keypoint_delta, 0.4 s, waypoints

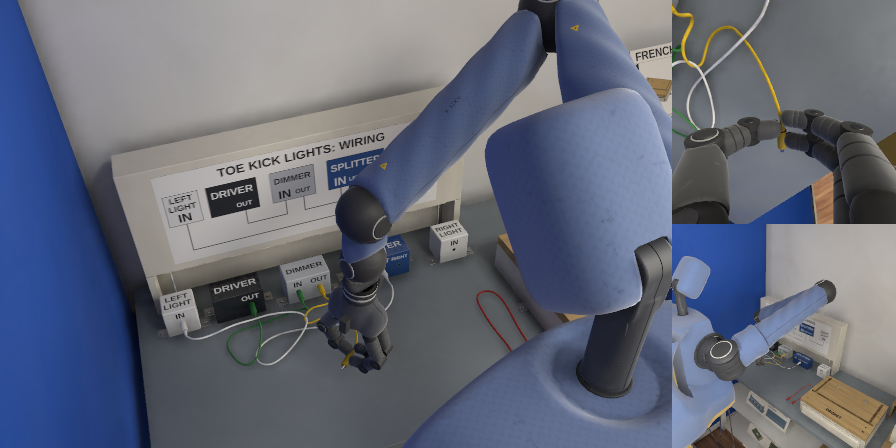R -22 961 793, -10 99 7, 83 12 -55, 1, tips 0 -15 159, 15 5 160, -15 12 160. Base. Camera 1030, -4 63 78, 100 6 0

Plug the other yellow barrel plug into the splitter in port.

R523484526485490531463494525t500509495i500495497m500492497 B500500500
